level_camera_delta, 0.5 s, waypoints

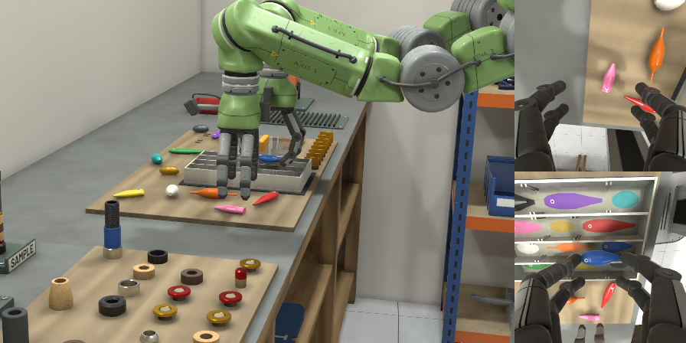R 34 395 1554, -1 100 -6, 98 0 -20, 51, tips 18 -32 147, 18 35 147, -18 30 146, -18 -31 146. L -21 391 1368, 0 100 0, 10 0 99, 93, tips 18 55 147, 18 -54 147, -18 -54 147, -18 54 147. Base. Camera 1262, 1 26 96, 100 -3 0

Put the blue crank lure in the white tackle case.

R500511501500501500497t500501500i500498500m500501501r500500500 L500500500500500500501t500501500i500500500m500500500r500500500 B500500500
